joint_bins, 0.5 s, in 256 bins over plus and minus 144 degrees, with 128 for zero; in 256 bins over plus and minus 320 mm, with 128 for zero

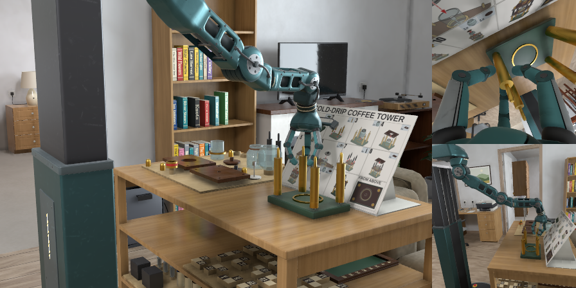R joints -11 48 38 12 -65 149, 609 101 938, -22 -17 -96, -75 -60 28, 35, tips 0 -26 152, 22 13 152, -22 13 153. Torso joints 802. Base. Camera -428 -1109 1273, 51 84 -18, 86 -52 -1

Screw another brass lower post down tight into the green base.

128 127 141 127 117 130 60 128 128 128 128 128 128 128 128 128 128 128 128 128
